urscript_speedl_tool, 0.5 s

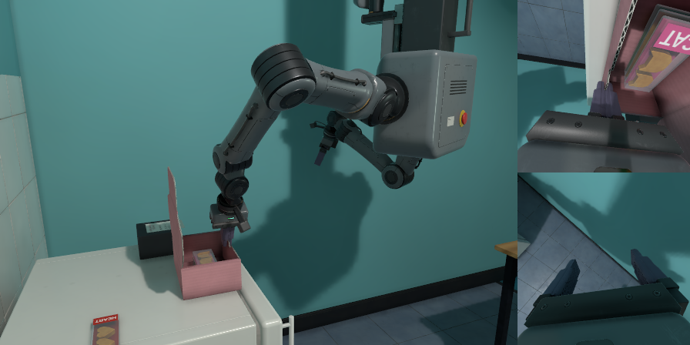R 279 336 1747, -28 89 37, 32 -28 91, 94. L -99 428 1013, -13 91 38, -95 -1 -31, 3. Camera 1355, 0 22 97, 100 2 0

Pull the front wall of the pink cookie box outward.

speedl(in_tool([0.000, 0.000, 0.000, 0.00, 0.00, 0.00]), a=5) # right
rq_move(0) # right
speedl(in_tool([0.035, -0.065, -0.017, 0.00, 0.00, 0.03]), a=5) # left
rq_move(255) # left
